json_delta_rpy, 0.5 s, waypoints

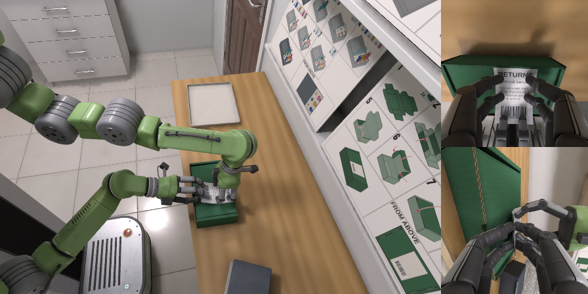R 528 1 96, 91 -3 -42, 42 -1 91, 0, tips 18 -6 146, 18 5 146, -18 5 146, -18 -6 146. L 597 -2 85, -13 1 -99, -3 -100 0, 36, tips 18 26 146, 18 -26 146, -18 -26 147, -18 26 147. Base. Camera 489 -375 862, 14 57 -81, 98 -19 4

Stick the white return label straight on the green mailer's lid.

{"right": {"position": {"x": 0.1, "y": 0.1, "z": 0.7}, "grip": 0.01, "thumb": {"thumb_x": -0.1, "thumb_y": -3.0, "thumb_z": 0.3}, "index": {"index_x": 0.0, "index_y": 2.7, "index_z": 0.4}, "middle": {"middle_x": 0.0, "middle_y": 2.7, "middle_z": 0.4}, "ring": {"ring_x": 0.0, "ring_y": -2.8, "ring_z": 0.5}}, "left": {"position": {"x": -1.3, "y": 1.1, "z": -8.1}, "rotation": {"roll": 0.0, "pitch": 0.6, "yaw": 0.0}, "grip": 0.30, "thumb": {"thumb_x": 1.0, "thumb_y": 1.0, "thumb_z": 1.0}, "index": {"index_x": 0.0, "index_y": -1.1, "index_z": 2.0}, "middle": {"middle_x": 0.0, "middle_y": -1.2, "middle_z": 0.2}, "ring": {"ring_x": 0.0, "ring_y": 0.7, "ring_z": -0.4}}}
